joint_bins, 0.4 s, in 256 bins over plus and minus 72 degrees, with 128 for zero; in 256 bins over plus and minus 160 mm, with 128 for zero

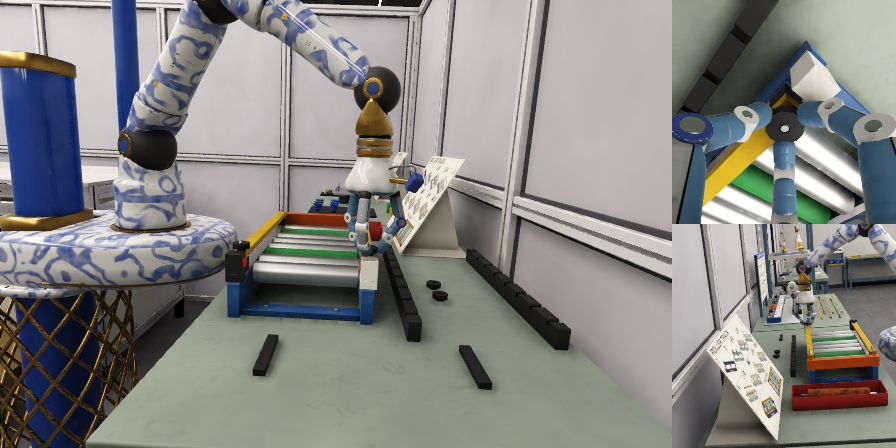R joints 30 32 13 95 -9 53 155, 523 -170 122, 1 0 -100, -98 -19 -1, 23, tips 0 -19 146, 17 10 146, -17 10 146. Torso joints 569. Base. Camera 487 -838 286, -3 98 -19, 100 4 4

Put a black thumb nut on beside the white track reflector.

128 128 129 127 127 130 123 47 128 121 131 138 131 132 119 134 132 128 128 128 128
